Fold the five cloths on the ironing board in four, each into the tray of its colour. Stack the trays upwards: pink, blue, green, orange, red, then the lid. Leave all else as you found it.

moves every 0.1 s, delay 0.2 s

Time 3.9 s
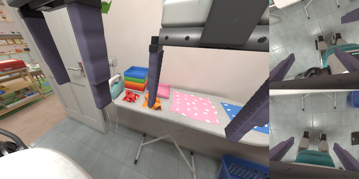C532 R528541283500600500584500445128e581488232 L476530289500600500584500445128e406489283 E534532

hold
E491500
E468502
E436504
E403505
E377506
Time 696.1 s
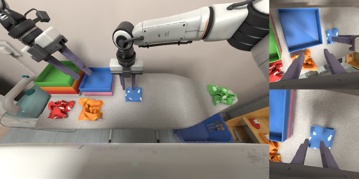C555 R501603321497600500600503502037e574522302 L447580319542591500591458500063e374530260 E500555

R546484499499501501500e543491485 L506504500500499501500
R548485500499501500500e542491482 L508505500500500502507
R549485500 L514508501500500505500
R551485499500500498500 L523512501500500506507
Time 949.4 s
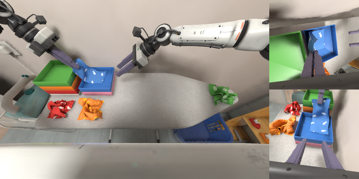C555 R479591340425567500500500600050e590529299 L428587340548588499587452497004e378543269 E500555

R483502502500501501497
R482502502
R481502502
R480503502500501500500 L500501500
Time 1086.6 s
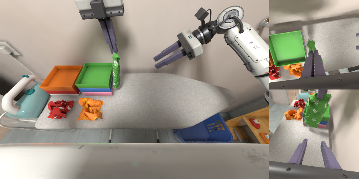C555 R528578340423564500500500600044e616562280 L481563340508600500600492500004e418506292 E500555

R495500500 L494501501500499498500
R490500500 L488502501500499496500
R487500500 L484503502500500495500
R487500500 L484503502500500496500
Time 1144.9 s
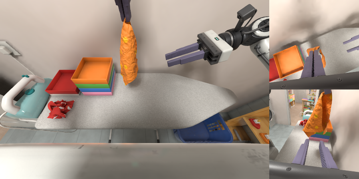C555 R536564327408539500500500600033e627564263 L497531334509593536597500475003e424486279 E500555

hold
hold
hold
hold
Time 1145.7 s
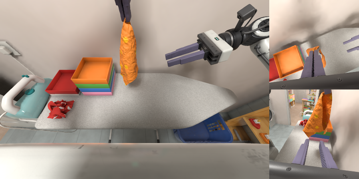C555 R536564327408539500500500600033e627564263 L497531334509593536597500475003e424486279 E500555

hold
hold
hold
hold
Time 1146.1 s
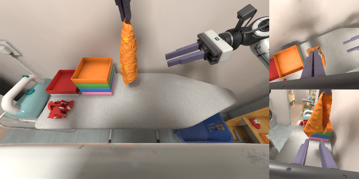C555 R536564327408539500500500600033e627564263 L497531334509593536597500475003e424486279 E500555

R500500500499499501500 L501500499500504500500
R501499500499497501500 L503500498500507500500
R501499501499496500500 L504500498500507500500
R501499501498497500500 L504500497500507500500
R501498500498497500500 L504500497500508500500
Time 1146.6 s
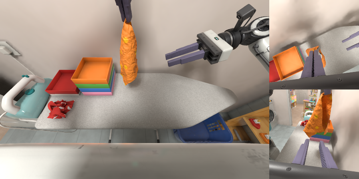C555 R536564327408539495495502600033e626565265 L498531333512593535594500467003e423487280 E500555

R501498501498496500500 L504500497500509499500
R501499501498496500500 L505500497500510499500e496501500
R501499501499496500500 L505500497500510500500
R501499501499495500500 L505500496500509500500
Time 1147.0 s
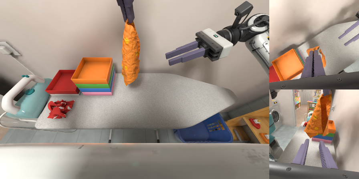C555 R536563327408538490491505599033e624565269 L500532332517593534590500455003e422488280 E500555

R501498501498495500500 L505500496500509500500
R501498501498496500500 L505500497500510500500
R501499501498496500500 L505500496500511500500
R501499501498495500500 L505500496500511500500
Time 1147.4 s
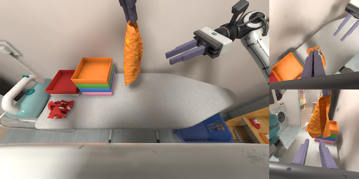C555 R537563328409538482484507598033e621564273 L502532330521593531582500443003e421490281 E500555

R501499501498495500500 L505500496500510500500
R501498501498496500500 L505500496500510500500
R501498501498496500500 L505500496500510500500
R501499501498496500500 L505500496500510500500
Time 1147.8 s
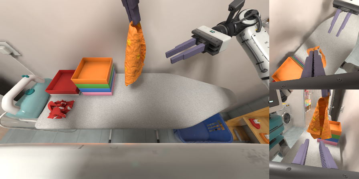C555 R537562328410537475477510597033e617564277 L504532328526593527572501431003e420492283 E500555

R501499501498495499500 L505500497500510499500
R501499501498495500500 L505500497500510500500
R501499501499496500500 L505500497500510500500
R501499501499496500500 L505500496500510500500
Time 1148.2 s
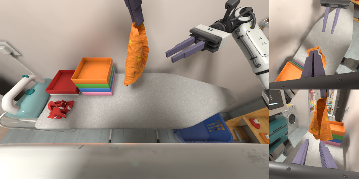C555 R538561329413536467470513595033e614562282 L506532327530593523561500421003e420494285 E500555

R501499501498496500500 L505500496500510500500
R501499501498496500500 L504500497500509500500
R501499501499496500500 L505501497499509500500e503509507
R501499501499496500500 L506500496500509500500e507522517
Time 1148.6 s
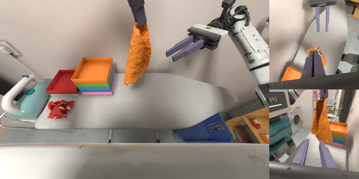C555 R538561329415535461464515592033e610561285 L508532325533593518547500412003e421495286 E500555

R501499501498497500500 L505500496500508500500e512535525
R501499501498497500500 L504500497500508501500e519544527
R500499501499497500500 L502500499500506500500e525546525
Le518530515
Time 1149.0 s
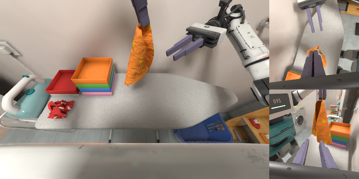C555 R539560329417534456459517590033e607559288 L510531324535593514537501407003e426509296 E500555

L500500500499501500500
R500500499 L500500499
hold
hold
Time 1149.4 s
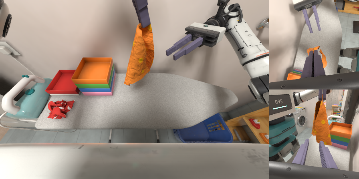C555 R539560329418534455458517589033e606559289 L510532324535593513534500406003e431517300 E500555

hold
hold
hold
hold
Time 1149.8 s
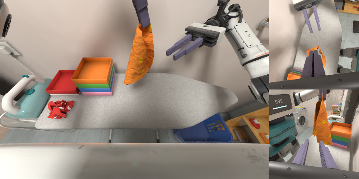C555 R539560329417534455458517589033e606559289 L510532324535593513534500406003e431517300 E500555

hold
hold
hold
hold
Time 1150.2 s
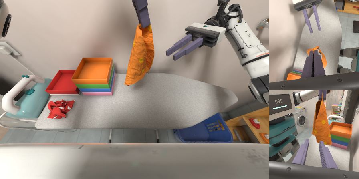C555 R539560329417534455458517589033e606559289 L510532324535593513534500406003e431517300 E500555

hold
hold
hold
hold
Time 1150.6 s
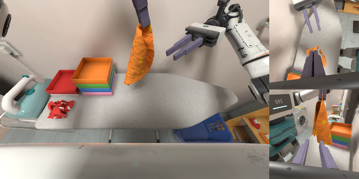C555 R539560329417534455458517589033e606559289 L510532324535593513534500406003e431517299 E500555

hold
hold
hold
hold
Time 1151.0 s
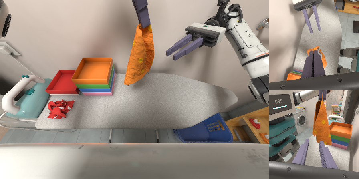C555 R539560329417534455458517589033e606559289 L510532324535593513534500406003e431517299 E500555

hold
hold
hold
hold
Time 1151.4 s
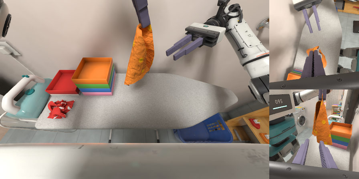C555 R539560329417534455458517589033e606559289 L510532324535593513534500406003e431517300 E500555

hold
R499500497501504500500
R498501493502509500500
R499501490502512500500
R498500490503512500500
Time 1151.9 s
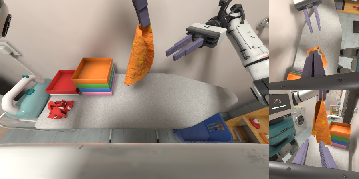C555 R538561327414535463466516593033e610561285 L510532324535593513534500406003e431517299 E500555

R496500490503513500500
R495501490503514501500
R496501489503514501500
R495501489503514501500
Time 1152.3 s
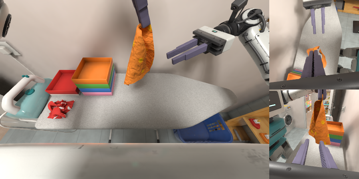C555 R536561323408536483486511598033e622564271 L510532324535593513534500406003e431517300 E500555

R494501490503514500500
R493501490503514500500
R490502490503514501500
R488503490503513501500e514490470 L500500500501500500500
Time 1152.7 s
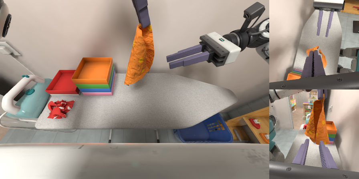C555 R534561319407536502505507600033e632561256 L510532324535593513534500406003e431517299 E500555

R486504492503513500500
R485505493503512500500
R485505493503511501500
R486504494503510501500
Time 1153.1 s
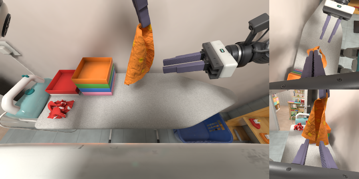C555 R528563315409536522525502597033e637556245 L510532324535593513534501406003e431517299 E500555

R491502496
hold
R500500501500500500500
hold
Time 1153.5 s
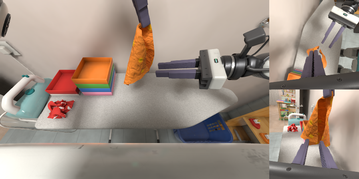C555 R524564313411534531533500594033e639553242 L510532324535593513534501406003e431517299 E500555

hold
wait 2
R497501500500500500504
R493501501500500500509
R491501501
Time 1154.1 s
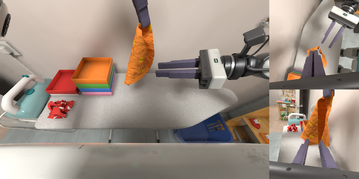C555 R524564313411534532534500594033e638553242 L510532324535593513534501406003e431517299 E500555

R491502502500500500505
R491503502
R491503502
R490503503
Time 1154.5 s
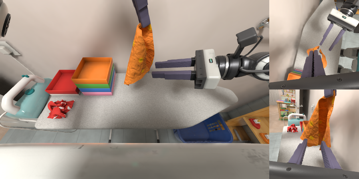C555 R520565314411534531533500594044e637557246 L510532324535593513534501406003e431517299 E500555

R488504504
R489504504
R491504503
R495503503500498500500
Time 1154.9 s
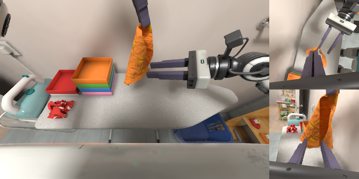C555 R515567316411534531533500594044e634561251 L510532324535593513534501406003e431517299 E500555

R499502502500494500500
R500501500500491500500
R500501499500490500497
R500501499500490500500
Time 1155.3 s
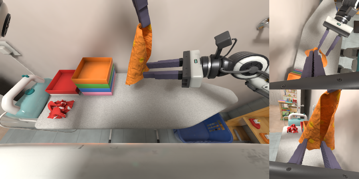C555 R514568316409534524526500597044e632564255 L510532324535593513534501406003e431517299 E500555

R501500499500490500500
R501500499500490500500
R500500499500491500500
R500500499500491500500
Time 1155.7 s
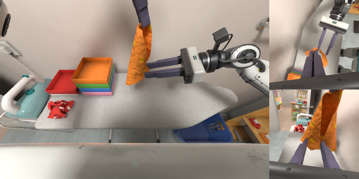C555 R514568316407534512513500599041e628568259 L510532324535593513534501406003e431517299 E500555

R500500500500490500500
R500501500500490500497
R500501500500491499496
R500501500500491499500
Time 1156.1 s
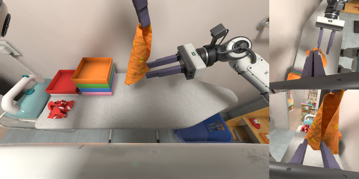C555 R514568316406534496496500600041e624570265 L510532324535593513534501406003e431517299 E500555

R500501500500491500500
R500501500500491500500
R500501500500491500500
R500500500500492500500
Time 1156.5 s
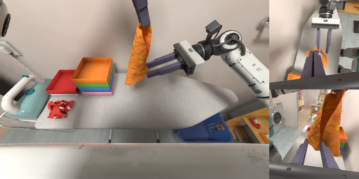C555 R514569316408534483482500598037e619571271 L510532324535593513534501406003e431517299 E500555

R501501500500492500496
R501501500500492500500
R500500500500492499495
R500500500500493499500
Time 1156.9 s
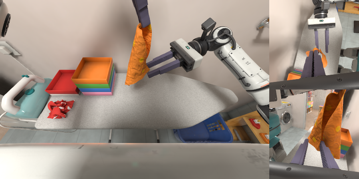C555 R514569316410534473471500596037e614571276 L510532324535593513534501406003e431517299 E500555

R500500500500494500500
hold
hold
hold
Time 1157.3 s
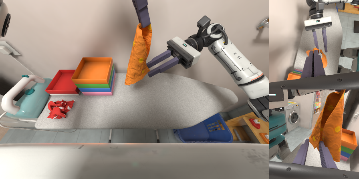C555 R514569316413534464461500592032e610571280 L510532324535593513534501406003e431517299 E500555

hold
hold
hold
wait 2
R499501501500500500496
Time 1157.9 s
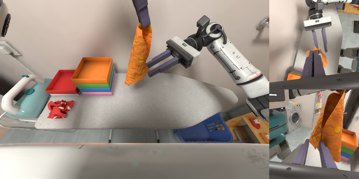C555 R514569316413534464462500592032e611571280 L510532324535593513534501406003e431517299 E500555

R499501502500500500490
R498500502
R498500502500500500481
R498500503
R499500503500500500493
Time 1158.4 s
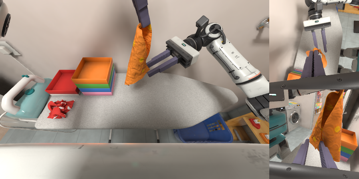C555 R514569316413534464462500592026e610571281 L510532324535593513534501406003e431517299 E500555

R499500502
R500500502
hold
R500500501
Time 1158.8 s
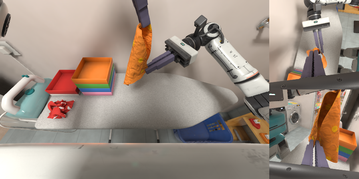C555 R513569318413534464462500592007e609571281 L510532324535593513534501406003e431517299 E500555

hold
hold
hold
R500500500500500500495
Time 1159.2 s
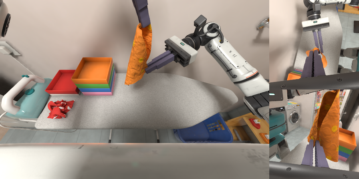C555 R513569318413534464462500592007e609571282 L510532324535593513534501406003e431517299 E500555

hold
hold
hold
hold
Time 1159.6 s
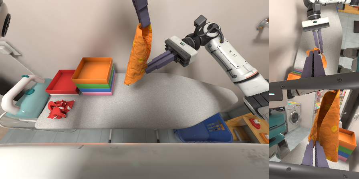C555 R513569318413534464462500592007e609571282 L510532324535593513534501406003e431517299 E500555

hold
hold
hold
hold
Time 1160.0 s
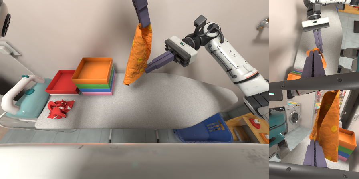C555 R513569318413534464462500592002e609571282 L510532324535593513534501406003e431517299 E500555

hold
hold
hold
hold
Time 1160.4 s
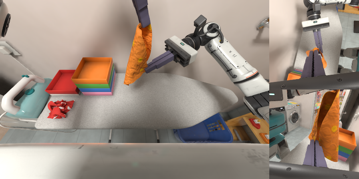C555 R513569318413534464462500592002e609571282 L510532324535593513534501406003e431517299 E500555

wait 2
L500500500499499500500
R500500500500500499500 L500500500499495500500e496493497
R501500500 L500500501500491501500
R501501500500500498500 L499500501500488501500e496489495
R502501501500501498500 L499501501499487500500e494487494
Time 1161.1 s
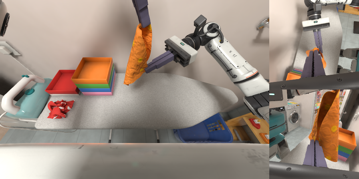C555 R513569318413535464462500592002e609570282 L510532324534593515539500408003e430514298 E500555

L498500501499487500500e494485493
R502501501501501499500 L498500501499487501500
R502501501501501498500 L498501501499486501500
R502500502 L498501501500485501500
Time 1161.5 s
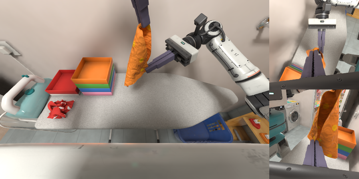C555 R514569318414537465463501593002e610570282 L510532325530593520556500417003e428509296 E500555

R502500502500500498500 L497501501500484501500
R502501501500500498500 L497501501499484500500e500488494
R503501501501501497500 L497502501498484501500e499484492
R503501502501502496500 L496501501498484501500
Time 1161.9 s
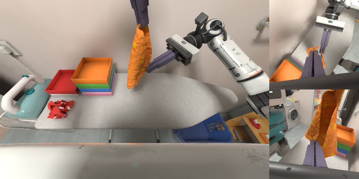C555 R515570319415540466463501593002e610568282 L509532325523594526576500435003e429505294 E500555

R504501503501502496500 L496502501498483501500
R504501503501502496500 L495503502498483501500
R504500503501502496500 L495503503498483501500e504489494
R505500503501502496500 L495503503498483501500e503485491
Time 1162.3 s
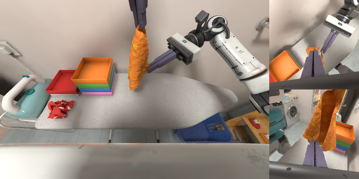C555 R517570320416545469466502594002e611566282 L507534326514595528590499456003e431501293 E500555

R505501503501501495500 L495503503499482500500
R505501503500501495500 L495503503498482500500
R505500504500502495500 L494504504497482501500
R506501504501503495500 L494505503497482501500e507492495
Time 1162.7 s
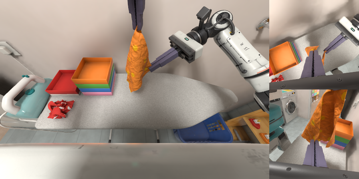C555 R518570321419551471468503595002e612564283 L505535327507596528598499478003e432497290 E500555

R506500504502503494500 L494505503498482500500e505489493
R506499504502502494500 L494504503498482499500e504493495
R505499505501502494500 L494505504497482499500e505498499
R506499505501503494500 L494507504497482499500
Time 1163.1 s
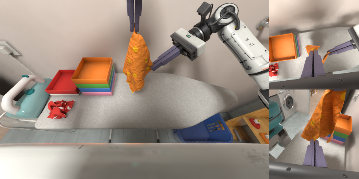C555 R521570323423559476472504596002e613560283 L502537329498597524600499509003e435493288 E500555

R506499505501503494500 L493507504497482500500
R506499505501503494500 L493507503497482500500
R505499505501503493500 L494507503497482499500
R505498505502503493500 L494508504497482498500
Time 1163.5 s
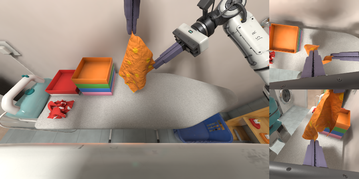C555 R524570325427566480477505597002e613557284 L499540330493598518593500536003e437494289 E500555

R505497505502503493500 L493508504497482498500
R506497505501503493500 L493508503497482498500
R506497505501503493500 L494509503497483497500
R506497506501503492500 L494509504498483497500
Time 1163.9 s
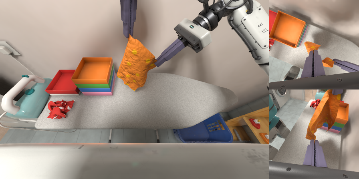C555 R526569327433573484481504598002e613553285 L496543332492599512582500558003e437496290 E500555

R505497506501503492500 L494509504498483498500
R504497506502503493500 L495510504497483498500
R503496506502503493500 L495510504497483497500
R503496506501503493500 L496510503498484497500
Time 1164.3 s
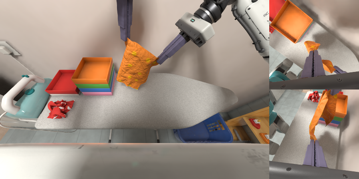C555 R529567330442581489486504599002e611548288 L494547333493600506561500579003e436498292 E500555

R502496506501503493500 L496510503499485497500e493501500
R502496506502503493500 L497510503499485496500
R501495506502503493500 L497510503499485496500
R502495506501503493500 L497511504499485497500
